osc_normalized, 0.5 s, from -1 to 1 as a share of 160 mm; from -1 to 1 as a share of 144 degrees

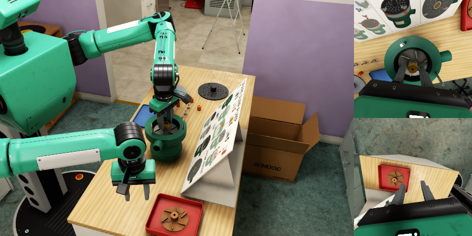R 687 -217 179, 1 0 -100, -86 -50 -1, 42. L 593 125 154, 0 1 -100, -24 -97 -1, 36. Base. Camera 1014 -631 873, -34 70 -63, 90 45 1

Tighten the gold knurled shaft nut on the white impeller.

[0.000, 0.000, 0.000, 0.000, 0.000, 0.000, 0.23, 0.001, 0.001, 0.001, 0.000, -0.005, 0.433, 0.34, 0.000, 0.000, 0.000]
